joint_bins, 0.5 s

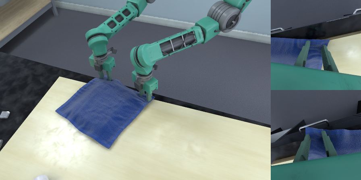R joints 2 -14 42 60 146 107 136, 443 -255 180, 0 0 -100, -13 99 0, 36. L joints -28 13 15 62 144 110 156, 463 -11 197, 0 0 -100, 28 96 0, 36. Torso joints 456. Base. Camera 1013 358 993, -53 -41 -74, -55 84 -7

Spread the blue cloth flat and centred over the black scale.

127 90 157 172 112 157 114 115 122 94 157 173 99 169 110 116 128 128 128 128
